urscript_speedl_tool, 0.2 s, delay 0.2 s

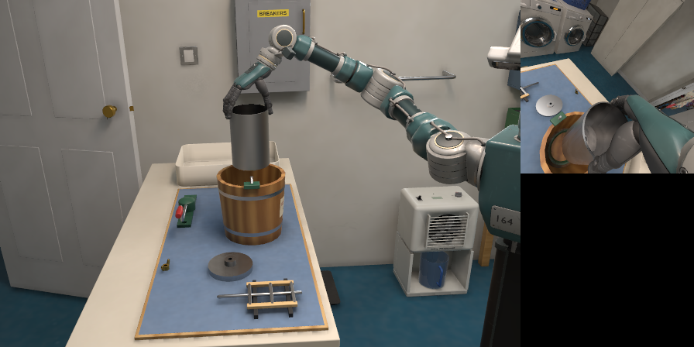R -39 345 1319, 0 100 0, -95 0 -30, 96, tips 14 -11 123, 21 110 121, 4 109 125, -13 104 122, -28 102 103. Base. Camera 729, -1 37 93, 100 3 0

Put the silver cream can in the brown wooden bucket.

speedl(in_tool([-0.005, -0.002, 0.199, -0.04, 0.06, 0.00]), a=5)
rq_move(14)
set_thumb([0.000, 0.000, 0.000])
set_index([0.000, 0.000, 0.000])
set_middle([0.000, 0.000, 0.000])
set_ring([0.000, 0.000, 0.000])
set_little([0.000, 0.000, 0.000])
set_base([0.000, 0.000, 0.00])
